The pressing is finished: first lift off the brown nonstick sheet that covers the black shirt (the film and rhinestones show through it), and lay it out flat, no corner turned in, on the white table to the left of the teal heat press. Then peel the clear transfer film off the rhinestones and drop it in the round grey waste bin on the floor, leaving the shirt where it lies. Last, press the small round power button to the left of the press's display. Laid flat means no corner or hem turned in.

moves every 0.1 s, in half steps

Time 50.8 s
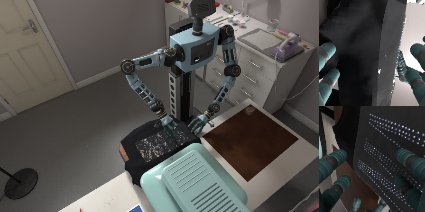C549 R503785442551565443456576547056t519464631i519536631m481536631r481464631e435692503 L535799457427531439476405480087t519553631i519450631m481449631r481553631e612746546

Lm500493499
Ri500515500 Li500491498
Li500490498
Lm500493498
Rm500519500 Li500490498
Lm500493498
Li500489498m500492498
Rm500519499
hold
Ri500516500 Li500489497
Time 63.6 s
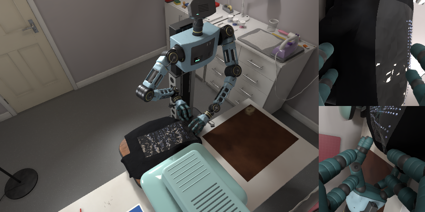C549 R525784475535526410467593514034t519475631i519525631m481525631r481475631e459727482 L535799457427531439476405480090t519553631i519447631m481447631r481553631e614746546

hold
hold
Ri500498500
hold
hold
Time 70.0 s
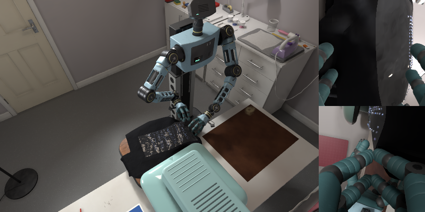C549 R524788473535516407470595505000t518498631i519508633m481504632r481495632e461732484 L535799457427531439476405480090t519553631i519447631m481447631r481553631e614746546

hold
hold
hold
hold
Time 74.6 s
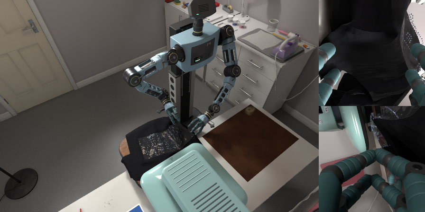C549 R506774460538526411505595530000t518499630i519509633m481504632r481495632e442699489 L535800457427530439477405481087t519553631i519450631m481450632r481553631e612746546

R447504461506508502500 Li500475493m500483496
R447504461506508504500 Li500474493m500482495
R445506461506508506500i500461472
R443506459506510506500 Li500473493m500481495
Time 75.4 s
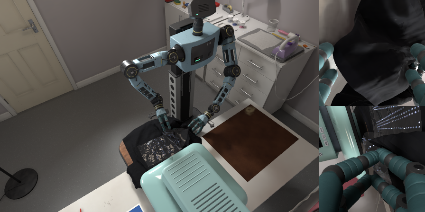C549 R489776447530535411506592539000t517502629i519511634m481504632r481495632e439688494 L534799457427530439477405481090t519553631i519447632m481447631r481553631e612746546

Li500480493m500486496
L508514500
R502500498 Li500479493
hold
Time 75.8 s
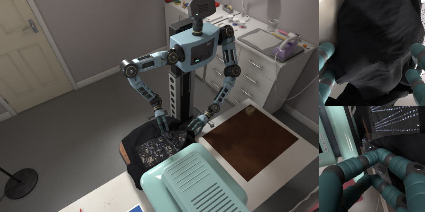C549 R487777445529536411505592539000t517502629i519511634m481504632r481495632e439687494 L534800457427530439477405480089t519553631i519448632m481448631r481553631e612746546

hold
Li500478493
hold
Lm500484496
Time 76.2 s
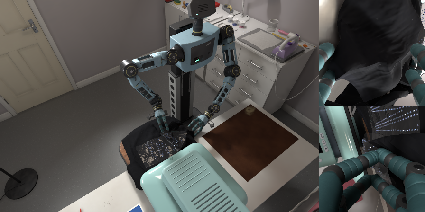C549 R487777445528536411505592539000t517502629i519511634m481504632r481495632e439687494 L535800457427530439477405480089t519553631i519448632m481448631r481553631e612746546

Li500477492
hold
hold
hold
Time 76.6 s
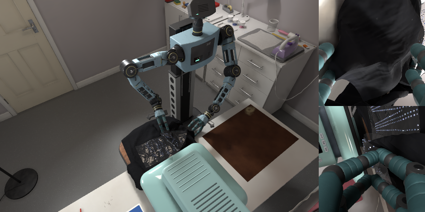C549 R487777445528536411505592539000t517502629i519511634m481504632r481495632e439687494 L535800457427530439477405480089t519553631i519448631m481448631r481553631e612746546

Li500477492m500484496
hold
hold
Li500476492
Lm500483496
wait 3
Lm500483495
hold
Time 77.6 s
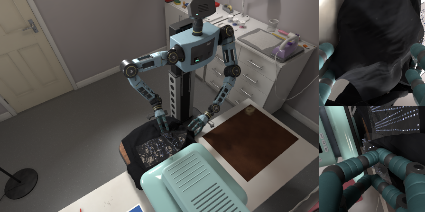C549 R487776445528536411505592539000t517502629i519511634m481504632r481495632e439687494 L535800457426530439477405480089t519553631i519448631m481447631r481553631e612746546

Li500476492
hold
L508512500
L512502508
L518488518498496500500i500475492
L515478528494500504500
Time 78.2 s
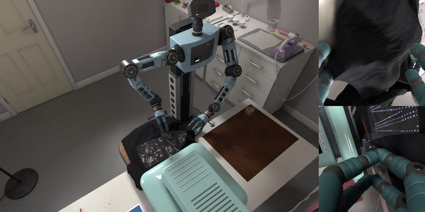C549 R487777445528537411505592539000t517502629i519511634m481504632r481495632e439687494 L535799458427530439477405481093t519553631i519444631m481444631r481553631e615747547

L505472536490504510500i500479492
L497478532490506510500i500485493m500492497
L494486520494504508500i500491496m500501500
Li500498499m500511503
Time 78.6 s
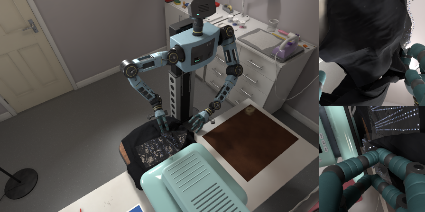C549 R487777445528537411505592539000t517502629i519511634m481504632r481495632e439687494 L536795462424524439481403486109t519553631i519428625m481433627r481553631e618749552

L498498504i500504502m500514504
Li500508503
Li500515505
Li500515504m500503501
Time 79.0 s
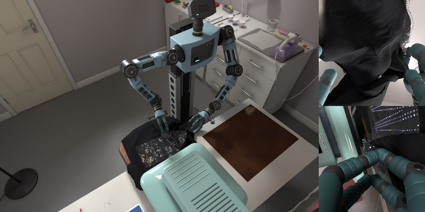C549 R487777445528537411505592539000t517502629i519511634m481504632r481495632e439687494 L535795463424523439482403486102t519553631i519435628m481445631r481553631e618749552

Li500512503
L500500504m500501500
hold
hold
hold
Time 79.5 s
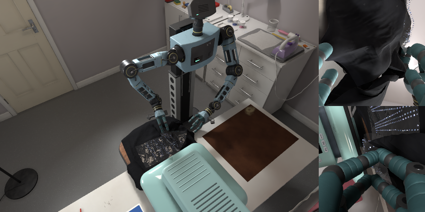C549 R487777445528537411505592539000t517502629i519511634m481504632r481495632e439687494 L535795463424523439482403486091t519553631i519446631m481447631r481553631e618749552

hold
L500498502
Re494502512
Re494502514 L500496502e514506494
Re494502520 Le520514492
R502498502e495502522 Le526520491
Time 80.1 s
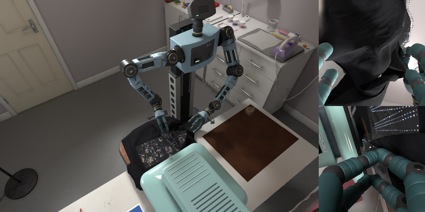C549 R487777445528537411505592540000t517502629i519511634m481504632r481495632e439688496 L535795463424523439482403486090t519553631i519446631m481447631r481553631e620750552

Re495502526 Le528524489
Re497504528 Le528526487
Re497504528 Le528524487
Re499504526 L500500502e524522489
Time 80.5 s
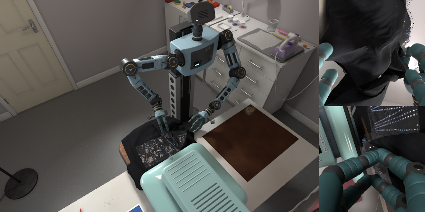C549 R487777445528537411505592540000t517502629i519511634m481504632r481495632e438688501 L535795463424523439482403486090t519553631i519446631m481447631r481553631e624755550

Re499504522 Le518518490
R500500502e500504516 Le514514492
hold
hold
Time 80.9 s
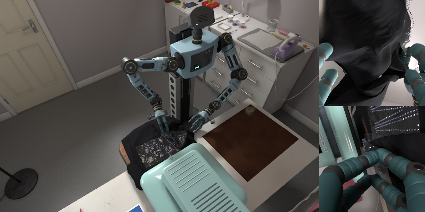C549 R487777445528537411505592540000t517502629i519511634m481504632r481495632e438689504 L535795463424523439482403486090t519553631i519446631m481447631r481553631e627757549

L500500504
hold
hold
hold
L484502492498502504500
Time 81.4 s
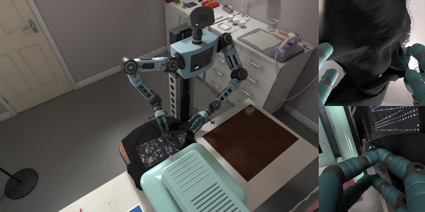C549 R487777445528537411505592539000t517502629i519511634m481504632r481495632e438689504 L535795463424523439482403486090t519553631i519446631m481447631r481553631e627757549

L464506481498504506500
L451506475496504506500
L447506471
L447504471498502502500
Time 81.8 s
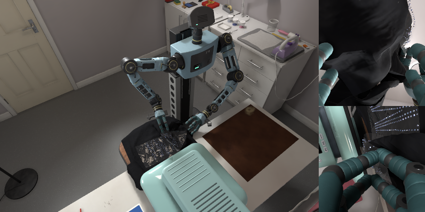C549 R487777445528537411505592539000t517502629i519511634m481504632r481495632e438689504 L530796460422520440484402488090t519553631i519446631m481447631r481553631e619759546

L447502471t500496500i500506500m500505500r500495500
L449500473
L453500475t500496500i500506500m500505500r500495500
L466500483t500496500i500506500m500505500r500495500
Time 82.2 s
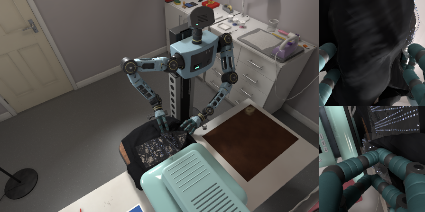C549 R487777445528537411505592539000t517502629i519511634m481504632r481495632e438689504 L520796454421519441485402488082t519549631i519451631m481451631r481549631e608758542

L482502492t500496500i500506500m500505500r500495500
Lt500496500i500506500m500505500r500495500
L500502500t500496500i500506500m500505500r500495500
L500502502t500496500i500506500m500505500r500495500
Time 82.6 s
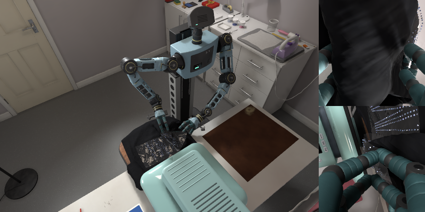C549 R487777445528537411505592539000t517502629i519511634m481504632r481495632e438689504 L517797452422519441485402488071t519545631i519458631m481456631r481544631e604758541

L500502502t500495500i500506500m500505500r500495500
L500504502t500495500i500506500m500505500r500495500
Lt500495500i500505500m500505500r500495500
L500504502t500495500i500505500m500505500r500495500
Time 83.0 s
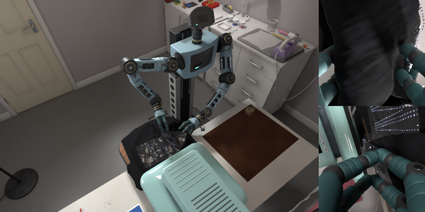C549 R487777445528537411505592539000t517502629i519511634m481504632r481495632e438689504 L517798452422519441485402488060t519539631i519463631m481461631r481538631e604758541

Lt500495500i500505500m500505500r500495500
Lt500495500i500505500m500505500r500495500
Lt500495500i500505500m500505500r500495500
Lt500495500i500505500m500505500r500495500
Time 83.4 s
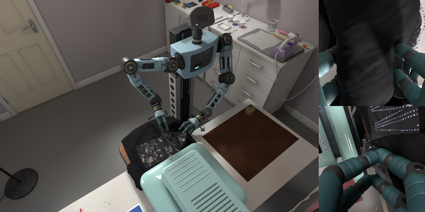C549 R487777445528537411505592539000t517502629i519511634m481504632r481495632e438689504 L517798452422519441485402488051t519533631i519466631m481466631r481533631e603758541

Lt500495500m500505500r500495500
Lt500495500i500505500m500505500r500495500
Lt500494500i500500501m500505500r500495500
Lt500494500i500499500m500505500r500495500
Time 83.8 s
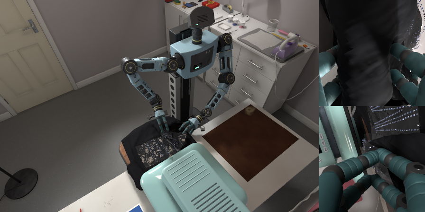C549 R487777445528537411505592539000t517502629i519511634m481504632r481495632e438689504 L517798452422519441485402488045t519528631i519467631m481467631r481529631e603758541

Lt500494500m500501500r500495500
L502496502t500494500i500501500r500495500
Lt500494500i500501500r500495500
Lt500493500m500501500r500494500
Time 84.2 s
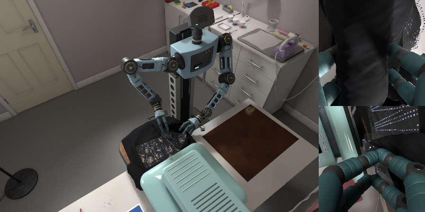C549 R487777445528537411505592539000t517502629i519511634m481504632r481495632e438689504 L517798452422519441485402488041t519522632i519465632m481465632r481524631e603758541

Lt500492499i500500499m500500499
Lt500498499r500494500
Lr500493499
Li500501500m500501500r500493499
Lt500497499r500496499
Lt500487496i500516498m500516498r500483494
Lt500479491i500530492m500530492r500470486
Lt500474488i500538487m500538487r500463480
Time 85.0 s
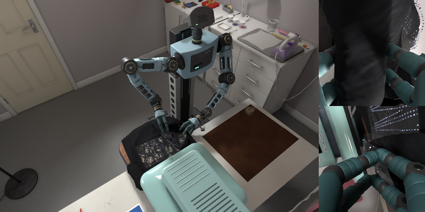C549 R487777445528537411505592539000t517502629i519511634m481504632r481495632e438689504 L517797452422519441485402489039t519520631i519465631m481465631r481521632e603758541

hold
hold
hold
hold
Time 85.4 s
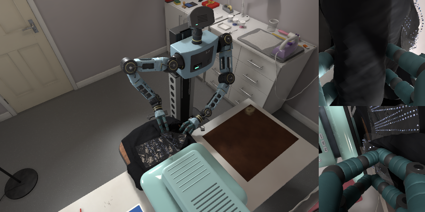C549 R487777445528537411505592539000t517502629i519511634m481504632r481495632e438689504 L517797452422518441485402489038t519520631i519465631m481465631r481520631e603758541

R490492496
R480484490500502500500
R470478485
R466476483500504500500
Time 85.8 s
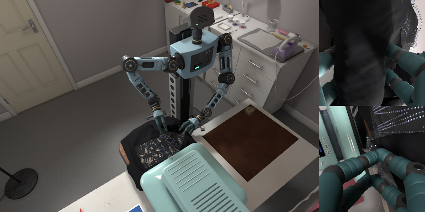C549 R484775443528537411505592540000t517502629i519511634m481504632r481495632e438686506 L517797452422518441485402489038t519520631i519465631m481465631r481520631e603758541

R464478481500504500500
R464480479502506500500t501517488
R460482479500506500500
R459484477500508500500
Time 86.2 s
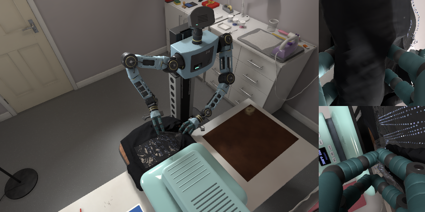C549 R480772440527538411507591541000t517503628i519512634m481504632r481495632e439682509 L517797452422518441485402489038t518520631i519465631m481465631r481520631e603758541

R457486477500508502500
R457488477502510502500t502517489
R455488475502510504500
R455490475500510504500
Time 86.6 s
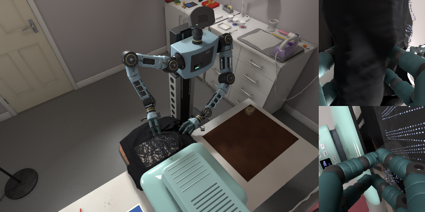C549 R473771436522540411509590542000t516503628i519512634m481504632r481495632e439680510 L517797452422518441485402489038t518520631i519465631m481465631r481520631e603758541

R455492475500510504500
R457494475500510502500
R468494483500508502500
R480494490500506502500
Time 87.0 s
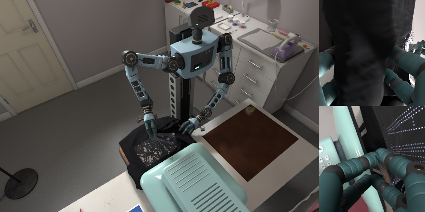C549 R468771432518541410510590543000t516503628i519512634m481504632r481495632e439680511 L517797452422518441485402489038t518520631i519465631m481465631r481520631e603758541

hold
hold
hold
hold
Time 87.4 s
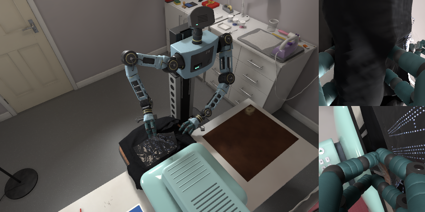C549 R467770432518541410510590543000t516503628i519512634m481504632r481495632e440680511 L517797452422518441485402489038t518520631i519465631m481465631r481520631e603758541

hold
R496498502
hold
R496498502
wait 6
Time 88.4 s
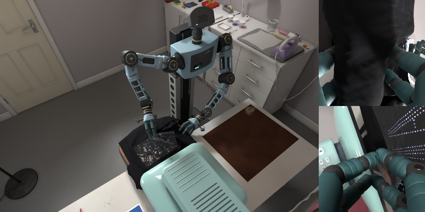C549 R467770432517541410510590543000t516503628i519512634m481504632r481495632e440680511 L517797452422518441485402489038t518520631i519465631m481465631r481520631e603758541

R482498494498506502500
R466498485498510502500
R454500479498512502500
R449500477498514502500
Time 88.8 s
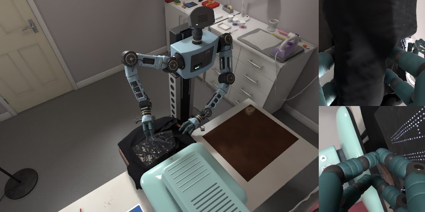C549 R463771429514541410512590542000t516503628i519512634m481504632r481495632e439680511 L517797452422518441485402489038t518520631i519465631m481465631r481520631e603758541

R447498477498514502500
R445498477498516502500
R449500477498514502500
R451500477498514504500
